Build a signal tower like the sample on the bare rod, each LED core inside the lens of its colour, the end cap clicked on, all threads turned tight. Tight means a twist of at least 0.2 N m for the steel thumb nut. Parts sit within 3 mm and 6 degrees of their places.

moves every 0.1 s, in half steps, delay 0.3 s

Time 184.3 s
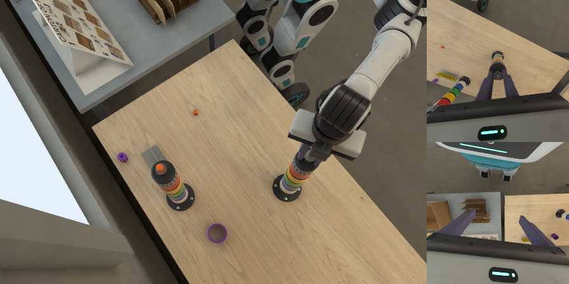C571 R496666461500600500542500409128e467612529 L547699309500600500592500461038e588652368

L502500500500454500500
L500500500500414500500
L500500500500396500500
L500500500500392500500
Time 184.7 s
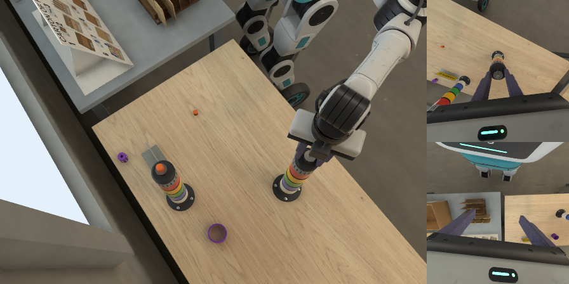C571 R496666461500600500542500409128e467612529 L547699309500600500593500463038e588652368

L500500500500390500500
L500500500500390500500
L500500500500390500500e502494502
L500500500500390500500
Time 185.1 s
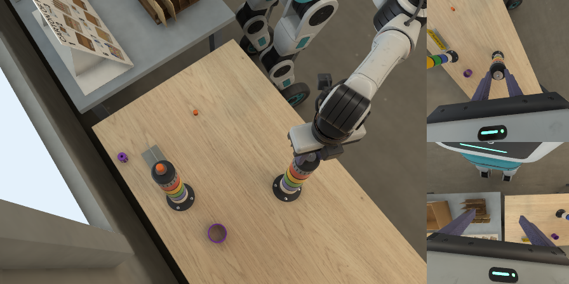C571 R496666461500600500542500409128e467612529 L547699309500600500594500534038e588653368

L500500500500392502500
L500500502500392502500
L500500500500390500500
L500500500500390500500
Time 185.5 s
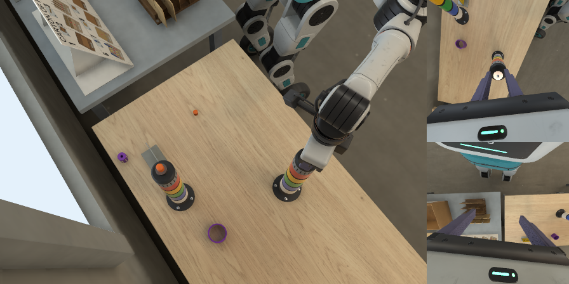C571 R496666461500600500542500409128e467612529 L547699309500600500529500596038e588652368

L500500500500390500500
L500500500500392500500
L500500500500392500500
L500500500500390500500e504494503
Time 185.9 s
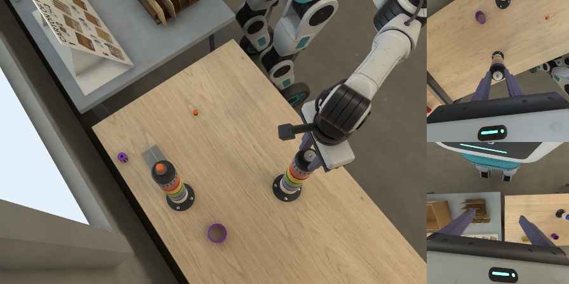C571 R496666461500600500542500409128e467612529 L547699309500600500450500587038e588653368

L500500500500390500500
L500500500500392500500
L500502500500392500500
L500500500500390500500
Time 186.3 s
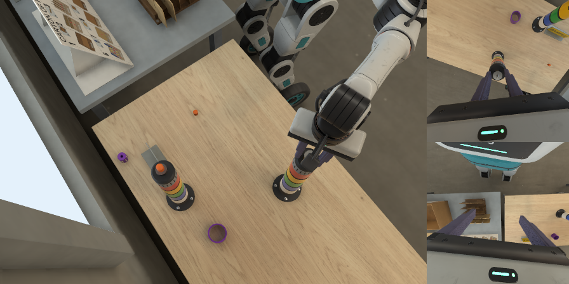C571 R496666461500600500542500409128e467612529 L547699309500600500402500522038e588652368

L500500500500390500500
L500500500500390500500
L500500500500390500500
L500500500500392500500
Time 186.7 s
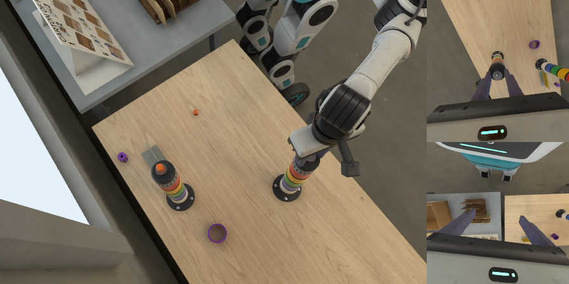C571 R496666461500600500542500409128e467612529 L547699309500600500412500453038e588653368

L500500500500392500500
L500500500500390500500
L500500500500390500500e502494502
L500500500500398500500
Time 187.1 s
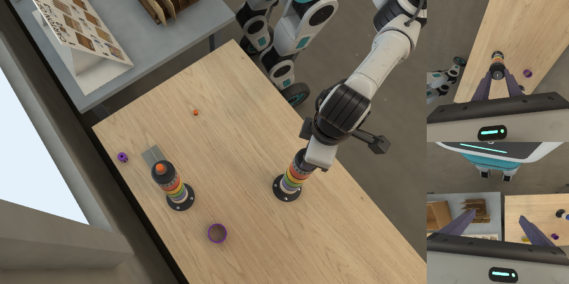C571 R496666461500600500542500409128e467612529 L547699309500600500475500403038e588653368

L500498500500436502500
hold
hold
L500500500500500500462
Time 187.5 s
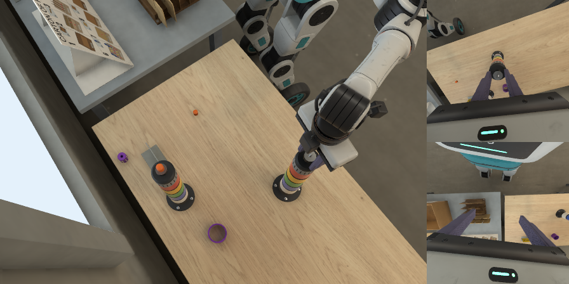C571 R496666461500600500542500409128e467612529 L546699309500600500557500418038e588653368

hold
hold
hold
L500500500500508500500
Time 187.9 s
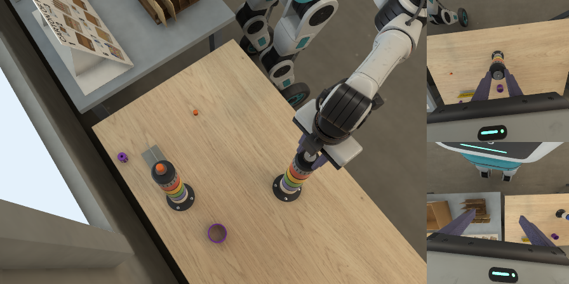C571 R496666461500600500542500409128e467612529 L547699309500600500561500420038e589653369

L500500500500546498500
L500502500500586498500
L500500500500606500500
L500500500500610500500
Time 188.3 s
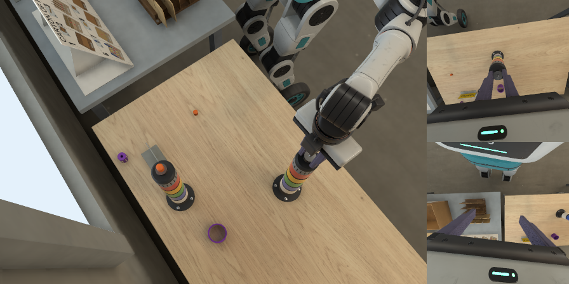C571 R496666461500600500542500409128e467612529 L547699309500600499555500417026e589653369

L500500500500610500500
L500502500500610500500
L500502500500608500500
L500502500500608500500
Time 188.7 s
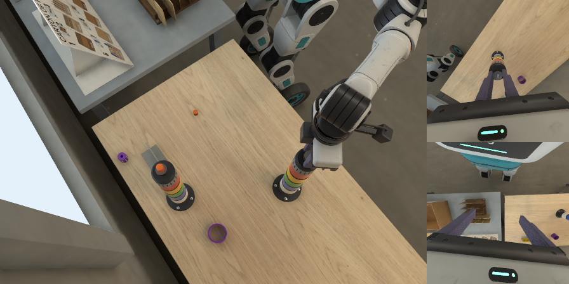C571 R496666461500600500542500409128e467612529 L547699309500600500480500402026e588653368

L500502500500610500500e498494498
L500500500500610500500
L500500500500610500500
L498502500500610500500
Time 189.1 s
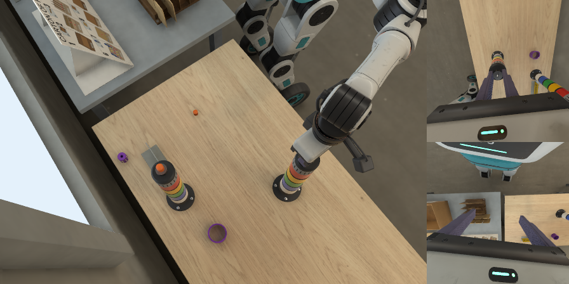C571 R496666461500600500542500409128e467612529 L547699309500600500415500447026e588653368

L498502500500610500500
L498502500500610500500
L498502500500610500500
L498500500500608500500
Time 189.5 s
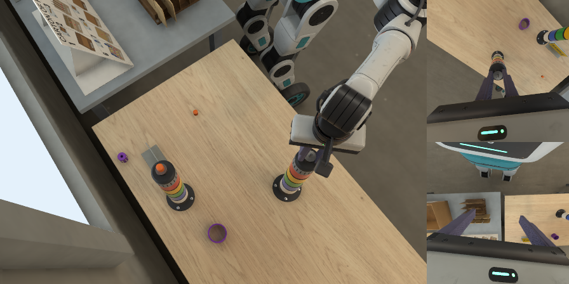C571 R496666461500600500542500409128e467612529 L547699309500600500404500527026e588653368

L498500500498608500500e502494500
L498502500498610500500
L498500500500610500500
L498500500500610500500
